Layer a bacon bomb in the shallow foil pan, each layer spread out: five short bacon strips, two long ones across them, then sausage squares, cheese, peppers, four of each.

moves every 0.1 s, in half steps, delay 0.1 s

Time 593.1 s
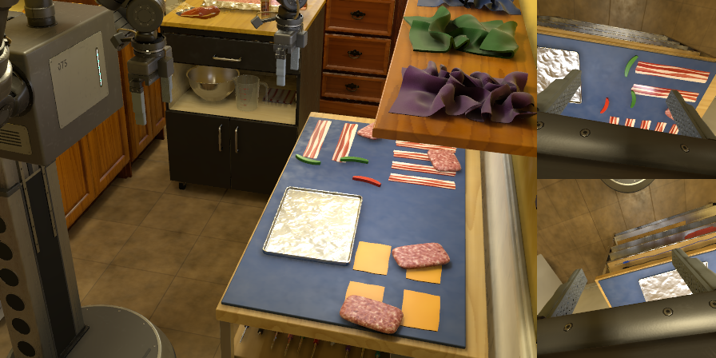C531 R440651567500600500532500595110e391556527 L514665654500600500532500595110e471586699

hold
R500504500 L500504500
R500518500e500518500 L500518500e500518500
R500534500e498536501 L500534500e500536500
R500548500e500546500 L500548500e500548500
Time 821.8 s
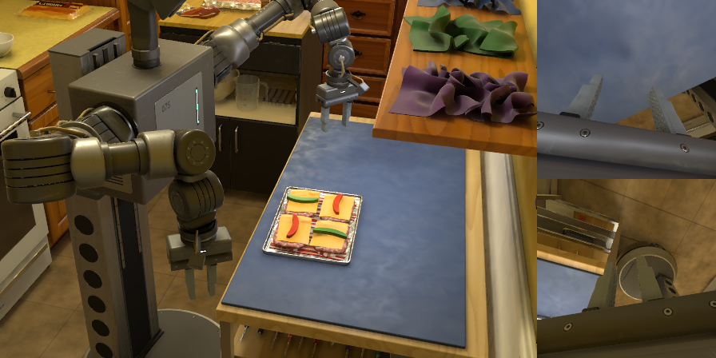C531 R471706484500600500404500471026e415626461 L549707665500600499415499447060e529624720

hold
hold
hold
hold
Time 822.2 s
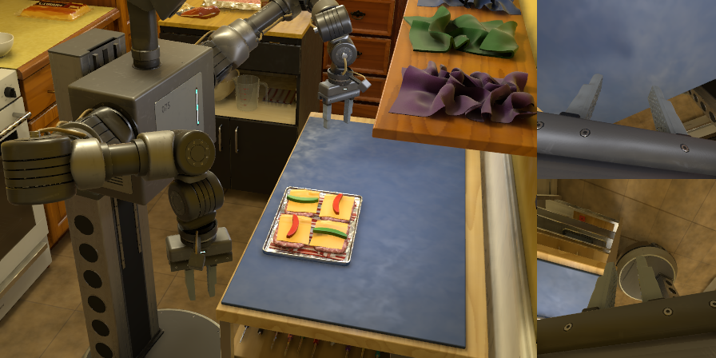C531 R471706484500600500404500471026e415626461 L550706667500600500416500446060e528625723

hold
hold
hold
hold
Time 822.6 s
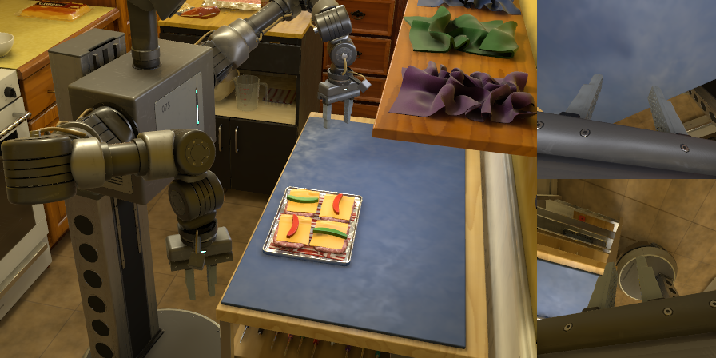C531 R471706484500600500404500471026e415626461 L550706667500600500416500446060e528625723

hold
hold
hold
hold
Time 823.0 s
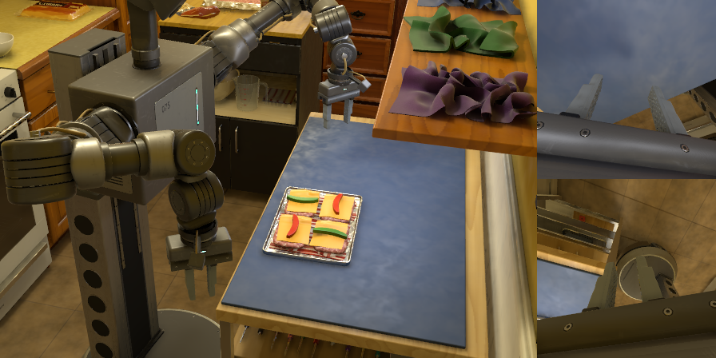C531 R471706484500600500404500471026e415626461 L550706667500600500416500446060e528625723

done
